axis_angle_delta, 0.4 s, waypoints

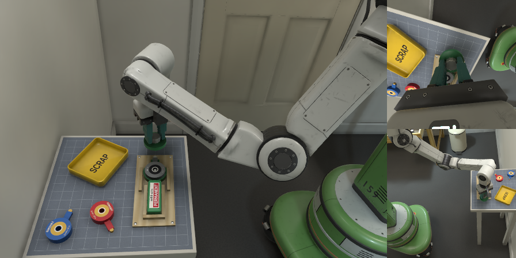R 736 -212 71, 0 0 -100, -98 -18 0, 27. Base. Camera 885 380 674, -29 -67 -68, -94 33 8

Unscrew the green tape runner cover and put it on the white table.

position: -0.7 -2.5 -3.2; rotation: -0.02 0.01 -1.00 14.1; gripper: 1.7
base: 0.0 0.0 0.0
